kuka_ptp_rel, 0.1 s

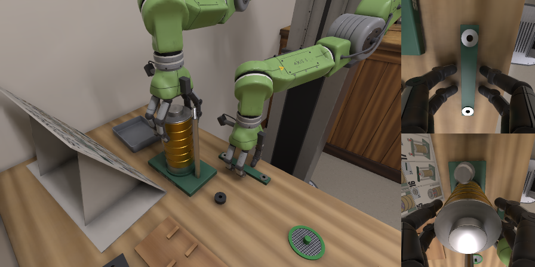R joints -19 21 51 24 140 118 -26, 592 -19 160, 0 0 -100, -99 -10 0, 81, tips 18 -47 147, 18 50 147, -18 49 147, -18 -48 147. L joints -15 -16 55 48 33 -105 53, 459 100 15, 0 0 -100, -100 -10 0, 34, tips 19 25 146, 18 -25 147, -18 -25 146, -18 25 147. Torso joints 826. Camera 830 355 464, -51 -61 -60, -75 66 -3

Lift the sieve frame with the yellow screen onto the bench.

R: GRIP(55.1)
R: SET_index({index_x 0.0, index_y -1.7, index_z 0.0})
R: SET_middle({middle_x 0.0, middle_y -3.3, middle_z 0.0})
R: SET_ring({ring_x 0.0, ring_y 2.6, ring_z 0.0})
L: GRIP(34.7)
